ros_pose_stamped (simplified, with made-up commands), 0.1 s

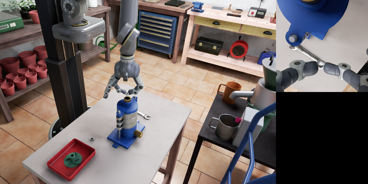R 536 -259 157, 0 0 -100, -94 -35 0, 8, tips 0 -19 158, 30 96 176, 0 13 160, -30 96 176. Camera 889 -948 713, -32 75 -58, 90 42 5
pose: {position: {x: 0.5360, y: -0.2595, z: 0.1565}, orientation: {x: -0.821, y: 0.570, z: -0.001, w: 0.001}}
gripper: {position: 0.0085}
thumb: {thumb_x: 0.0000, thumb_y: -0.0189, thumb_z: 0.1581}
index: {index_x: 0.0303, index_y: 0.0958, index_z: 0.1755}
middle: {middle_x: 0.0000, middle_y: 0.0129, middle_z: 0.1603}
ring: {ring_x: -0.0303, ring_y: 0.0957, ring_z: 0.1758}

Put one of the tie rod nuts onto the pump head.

pose: {position: {x: 0.5504, y: -0.2689, z: 0.1817}, orientation: {x: -0.863, y: 0.504, z: -0.001, w: 0.001}}
gripper: {position: 0.0000}
thumb: {thumb_x: 0.0000, thumb_y: -0.0135, thumb_z: 0.1553}
index: {index_x: 0.0303, index_y: 0.0950, index_z: 0.1759}
middle: {middle_x: 0.0000, middle_y: 0.0045, middle_z: 0.1558}
ring: {ring_x: -0.0303, ring_y: 0.0950, ring_z: 0.1761}
